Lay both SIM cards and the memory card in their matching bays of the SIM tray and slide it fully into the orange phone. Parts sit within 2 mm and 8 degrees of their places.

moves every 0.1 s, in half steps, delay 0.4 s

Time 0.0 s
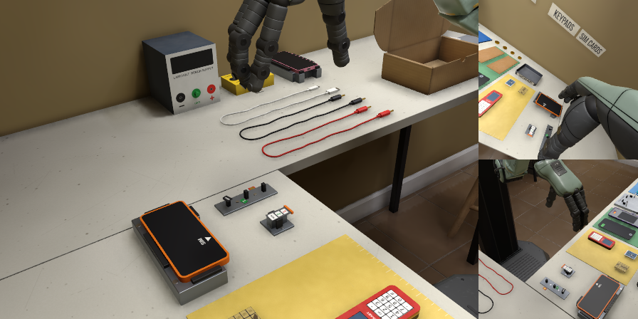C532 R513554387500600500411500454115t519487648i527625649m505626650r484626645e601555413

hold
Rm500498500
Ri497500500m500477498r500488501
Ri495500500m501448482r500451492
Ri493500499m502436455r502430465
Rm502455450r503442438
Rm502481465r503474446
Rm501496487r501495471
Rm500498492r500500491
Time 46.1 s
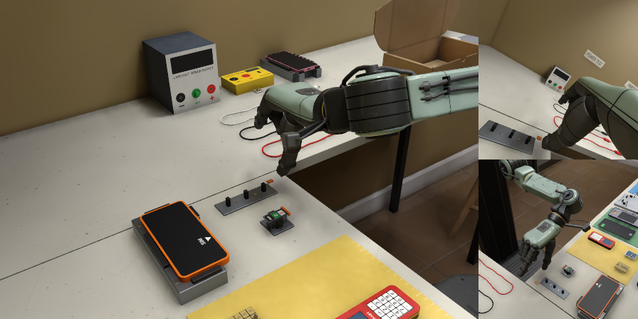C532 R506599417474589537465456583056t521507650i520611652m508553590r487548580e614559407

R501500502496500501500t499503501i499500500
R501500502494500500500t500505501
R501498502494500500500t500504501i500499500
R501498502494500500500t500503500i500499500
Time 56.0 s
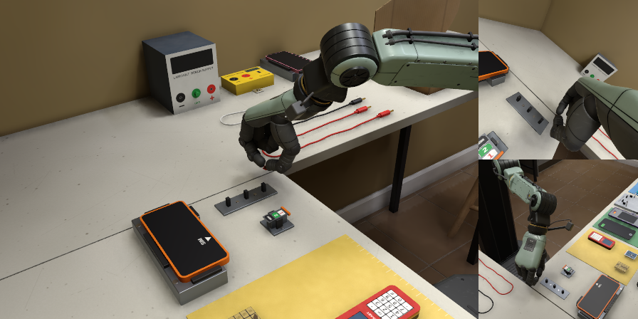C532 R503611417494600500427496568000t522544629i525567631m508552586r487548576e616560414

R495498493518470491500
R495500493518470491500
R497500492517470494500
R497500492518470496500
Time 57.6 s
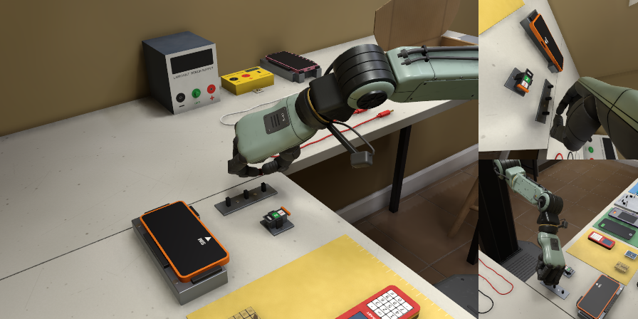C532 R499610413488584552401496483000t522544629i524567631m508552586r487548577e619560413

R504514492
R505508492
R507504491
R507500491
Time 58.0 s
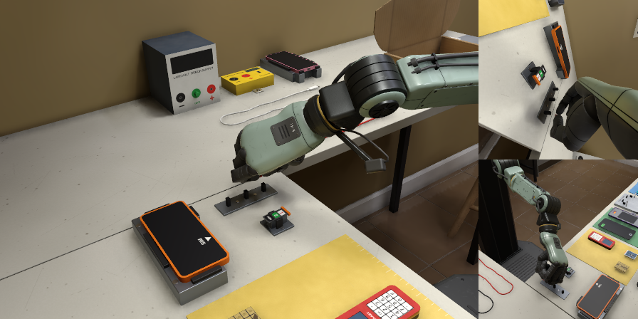C532 R499611412474575561408499461000t522544629i525567631m508552586r487548577e623561413

R504500494
hold
hold
hold
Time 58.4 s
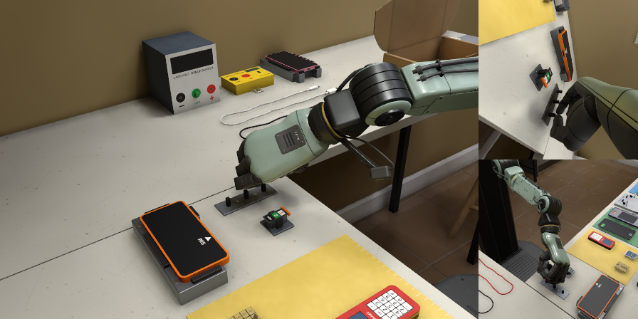C532 R500613410472574561409500459000t522544629i525567631m508552586r487548577e624561414

R499490503500498500500
R501482504500494500500
R508486504503484501500
R512494504504472505500
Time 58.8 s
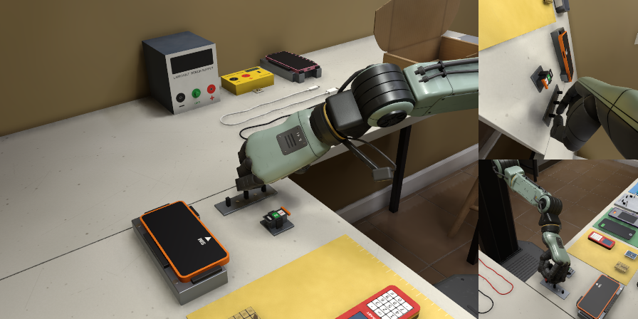C532 R500613409472574561409500459000t522544629i525567631m508552586r487548577e625561413

R516500503505466509500
R517500505505466509500
R515502505505468507500
R512502504504468505500
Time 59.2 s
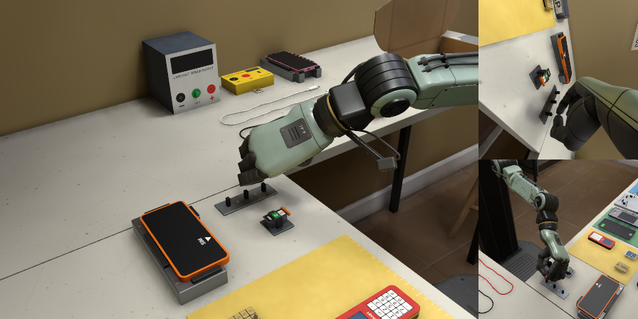C532 R501610410466573559413500451000t522544629i525567631m508552586r487548577e627562414

R512502504504470505500
R512500504504474505500
R513502506504474505500
R512502504504472505500
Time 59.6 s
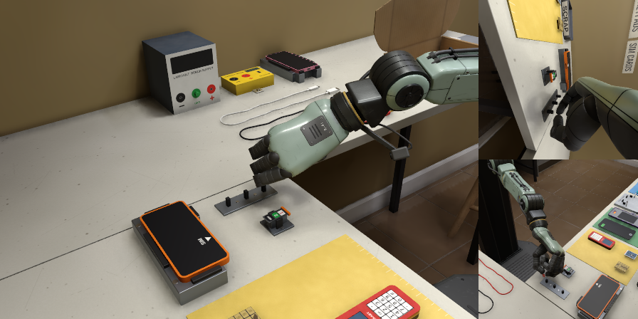C532 R504610410448569551428498430000t522544629i525567631m508552586r487548577e637562417

R510502505504472505500
R510502505504472505500
R512502504504470505500
R513502506505468507500
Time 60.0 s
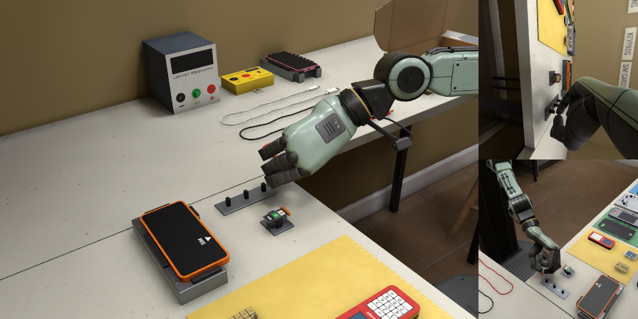C532 R506610411436565540445497417000t522544629i525567631m508552586r487548577e642562418

R513504506505466507500
R511508507505468507500
R506522504504478505500
R503532501501490502500
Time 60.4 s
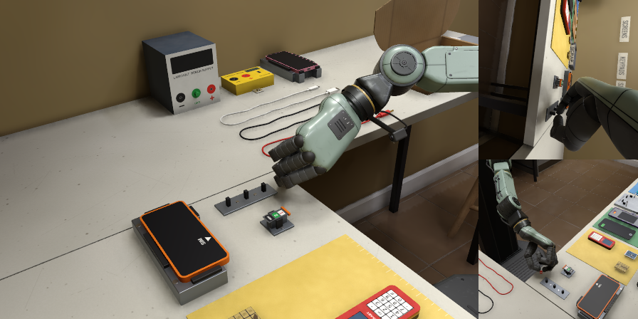C532 R508610411426561527465498406000t522544629i525567631m508552586r487548577e643562417

R500528500
R500518500
hold
R502502499
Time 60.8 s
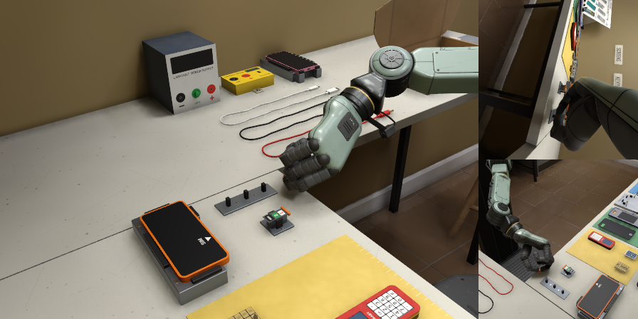C532 R510614412419557513484500401000t522544629i525567631m508552586r487548577e641562417

hold
R500500500
hold
Rt500501500i500499500
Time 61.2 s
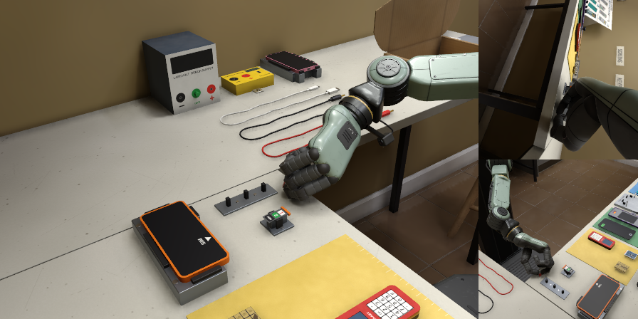C532 R510617412419557512485500401000t522544629i525567631m508552586r487548577e640563417

Rt500499500i500501500
hold
Rt500498500i500502500
Rt500495500i499505500m500500502r500500501
Ri499506500r500500502
Rm500500502
Rm500500502
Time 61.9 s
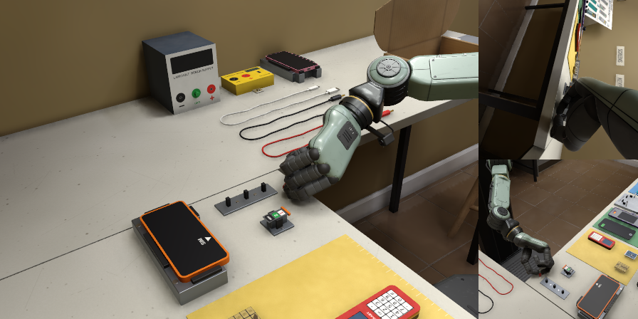C532 R510617412419557512485500401000t522544629i525568631m508552586r487548577e640563417

Rr500500501
hold
hold
R500498500
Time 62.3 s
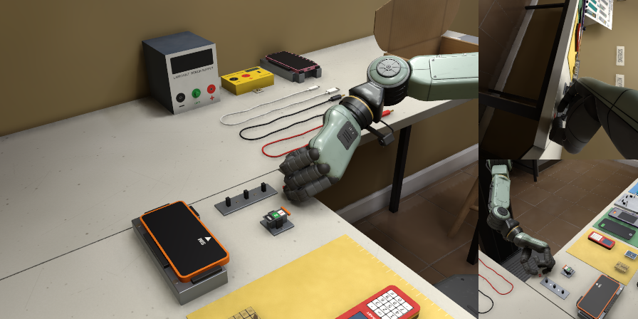C532 R510617412419557512485500401005t522539629i524574631m508552588r487548579e640563417

R500490500
R500482500
R500470500499502498500
R499462498499506498500
R501474497494518496500
R501490497489528493500
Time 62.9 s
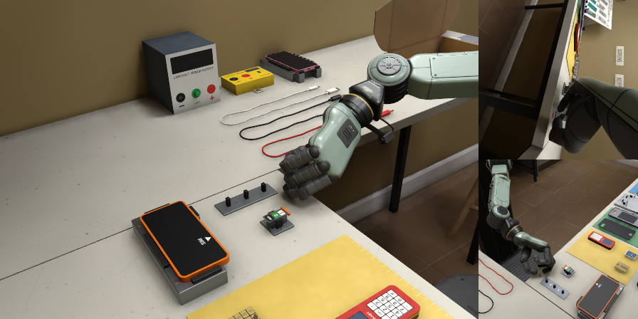C532 R510615412419557512485500401006t522539629i524574631m508552589r487548580e640563417

R500498496489534493500
R499498496491534493500
R499498496491532493500
R501500497489530493500
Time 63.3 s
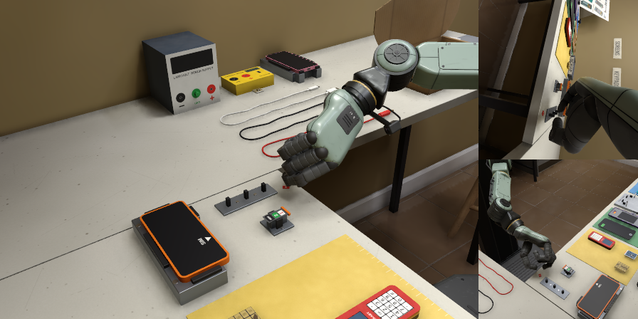C532 R510610412422560518475497403006t522539629i524574631m508552589r487548580e643562417

R501500497489528493500
R499500496491528493500
R499498496491528493500
R499498498491528493500
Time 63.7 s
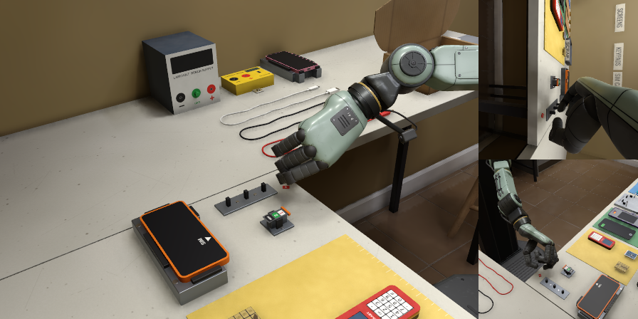C532 R510610411432566532451492413006t522539629i524574631m508552589r487548580e646562417

R499500498491528493500
R499500498489530493500
R497500499489532493500
R497498499489534493500
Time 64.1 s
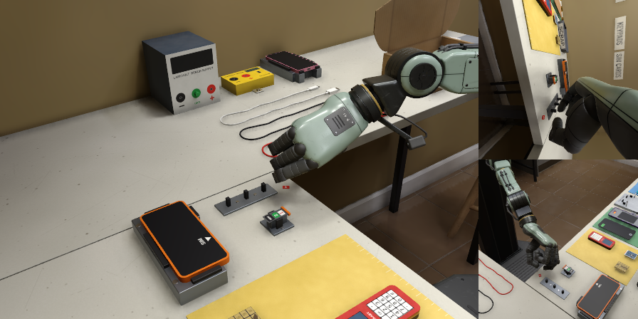C532 R511610411444572540433489426006t522539629i524574631m508552589r487548580e646562418

R497498499488536491500t500501500i500499500
R497500499490534491500
R497500499490534491500
R497500499488534491500
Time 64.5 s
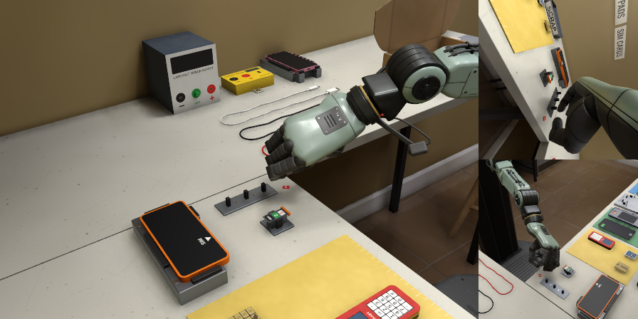C532 R511610411458578546418488445006t522539629i524574631m508552589r487548580e644562418

R497500499488534491500
R498500501489534493500
R498498501489534493500
R498500501490534495500
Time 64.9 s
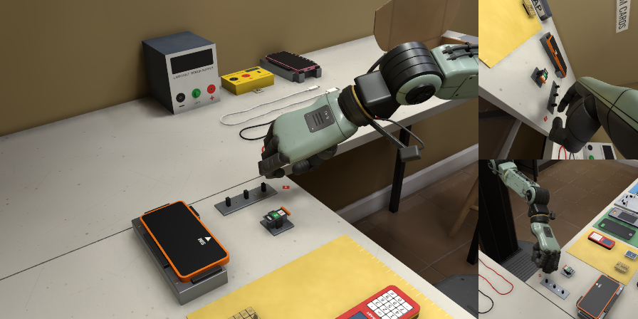C532 R511610411474584548406490466005t522539629i524573631m508552589r487548580e637562417

R498500501490536497500
R498500501489536500500
R501500502489534500500
R501500502488534502500
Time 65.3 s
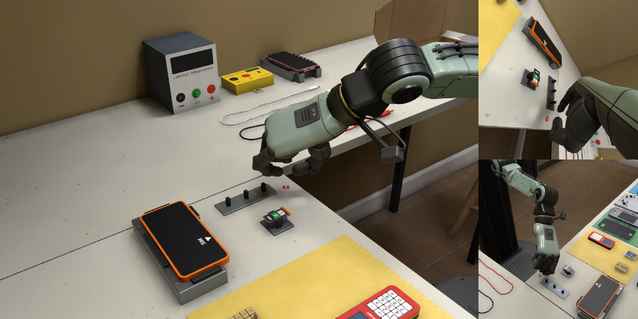C532 R511610411492590544400493496004t522539629i524573631m508552589r487548580e630562415

R501500502489534506500
R501500502492534507500
R501500502493534509500
R503502501491534510500
